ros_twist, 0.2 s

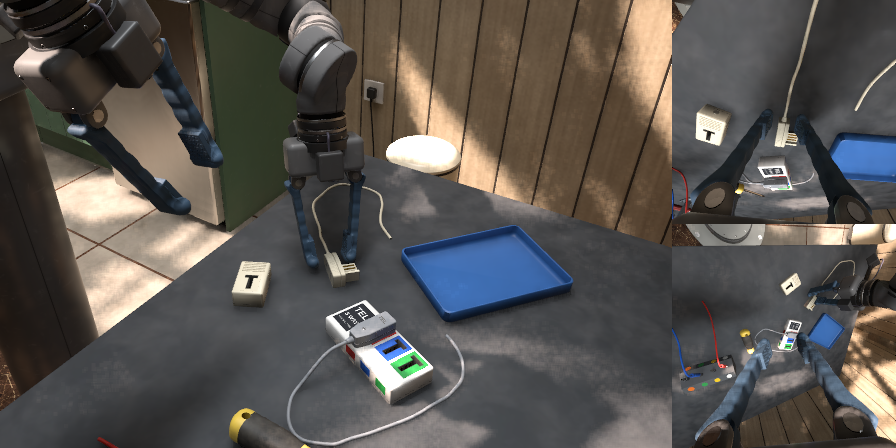R 437 -103 259, 19 36 -91, 3 93 37, 40. L 469 131 20, 15 -19 -97, 78 62 0, 35. Camera 753 -475 535, -34 75 -57, 91 42 1

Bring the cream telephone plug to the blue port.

right_twist: {linear: {x: 0.000, y: 0.000, z: 0.000}, angular: {x: 0.00, y: -0.02, z: 0.00}}
right_gripper: {position: 0.040}
left_twist: {linear: {x: 0.000, y: 0.000, z: 0.000}, angular: {x: 0.00, y: 0.00, z: 0.00}}
left_gripper: {position: 0.003}
